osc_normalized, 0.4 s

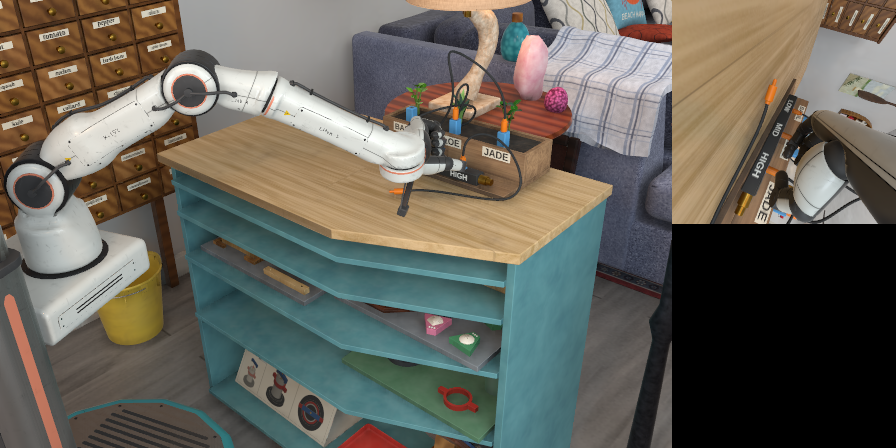R 631 -643 68, 76 -54 -36, 57 82 -2, 12, tips 24 43 155, 25 91 157, 9 62 105, -14 57 94, -30 55 85. Camera -820 -1060 738, 78 39 -48, 42 -91 -5

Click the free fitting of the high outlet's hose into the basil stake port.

[-0.186, 0.113, 0.071, 0.379, 0.148, -0.066, 0.82, 0.000, 0.000, 0.000, 0.000, 0.000, 0.000, 0.000, 0.000, 0.000, 0.000, 0.000, 0.000, 0.000, 0.000, 0.000]
